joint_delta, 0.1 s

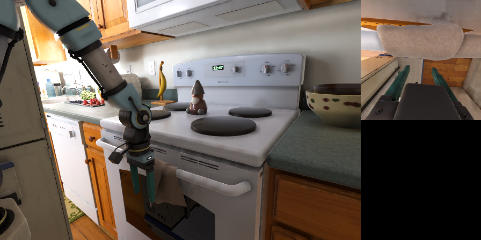R joints 35 19 20 134 -12 29 -5, 509 -240 770, 0 0 -100, -1 -100 0, 60. Torso joints 515. Camera 196 -659 1118, 75 62 -24, 63 -78 -5

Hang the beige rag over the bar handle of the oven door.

R526458517518527521468500
